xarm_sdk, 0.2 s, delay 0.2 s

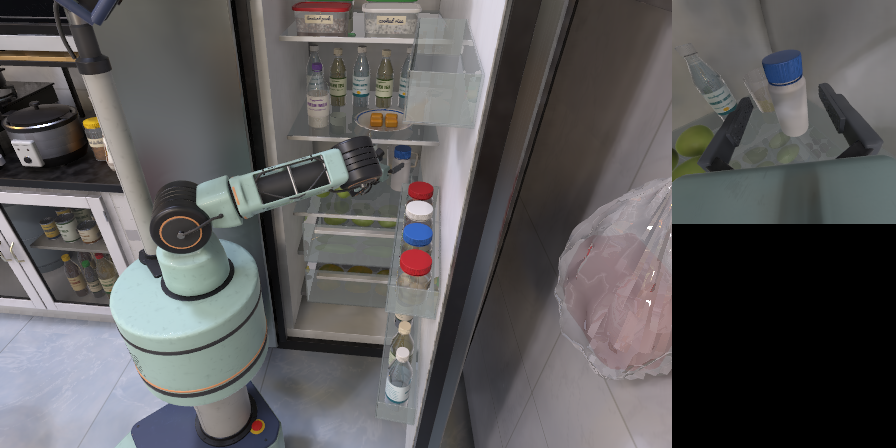R 831 146 150, 96 26 -11, 26 -97 0, 80. Camera -168 -791 855, 50 63 -59, 78 -62 -1
arm.set_servo_cartesian([830.6, 146.4, 149.7, 179.7, -83.9, 15.3])
arm.set_gripper_position(850)

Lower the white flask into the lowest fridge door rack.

arm.set_servo_cartesian([877.5, 157.3, 151.7, 179.8, -83.9, 17.9])
